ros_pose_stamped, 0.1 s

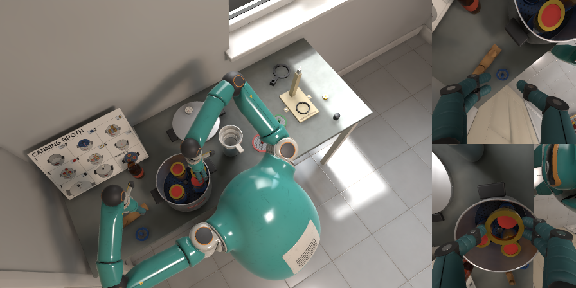R 309 39 192, -1 0 -100, -92 38 0, 57, tips 0 -37 145, 12 37 146, -12 36 146. L 378 328 221, 1 0 -100, -90 -43 -1, 43, tips 0 31 145, 12 -30 146, -12 -30 146. Base. Camera -75 261 1424, 30 -27 -92, -75 -66 -5
right_pose: {position: {x: 0.3090, y: 0.0389, z: 0.1922}, orientation: {x: 0.555, y: -0.832, z: 0.000, w: 0.003}}
right_gripper: {position: 0.0568}
right_thumb: {thumb_x: 0.0000, thumb_y: -0.0372, thumb_z: 0.1451}
right_index: {index_x: 0.0115, index_y: 0.0369, index_z: 0.1462}
right_middle: {middle_x: -0.0115, middle_y: 0.0365, middle_z: 0.1465}
left_pose: {position: {x: 0.3784, y: 0.3276, z: 0.2212}, orientation: {x: -0.846, y: 0.532, z: -0.003, w: 0.001}}
left_gripper: {position: 0.0431}
left_thumb: {thumb_x: 0.0000, thumb_y: 0.0305, thumb_z: 0.1452}
left_index: {index_x: 0.0115, index_y: -0.0297, index_z: 0.1464}
left_middle: {middle_x: -0.0115, middle_y: -0.0297, middle_z: 0.1464}
base: {forward: 0.0000, left: 0.0000, turn_left: 0.000}

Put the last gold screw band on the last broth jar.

right_pose: {position: {x: 0.3067, y: 0.0569, z: 0.1642}, orientation: {x: 0.566, y: -0.825, z: -0.005, w: -0.001}}
right_gripper: {position: 0.0418}
right_thumb: {thumb_x: 0.0000, thumb_y: -0.0118, thumb_z: 0.1384}
right_index: {index_x: 0.0115, index_y: 0.0160, index_z: 0.1422}
right_middle: {middle_x: -0.0115, middle_y: 0.0165, middle_z: 0.1425}
left_pose: {position: {x: 0.3785, y: 0.3272, z: 0.2214}, orientation: {x: -0.847, y: 0.532, z: -0.003, w: 0.001}}
left_gripper: {position: 0.0437}
left_thumb: {thumb_x: 0.0000, thumb_y: 0.0306, thumb_z: 0.1451}
left_index: {index_x: 0.0115, index_y: -0.0298, index_z: 0.1463}
left_middle: {middle_x: -0.0115, middle_y: -0.0298, middle_z: 0.1463}
base: {forward: 0.0000, left: 0.0001, turn_left: 0.000}
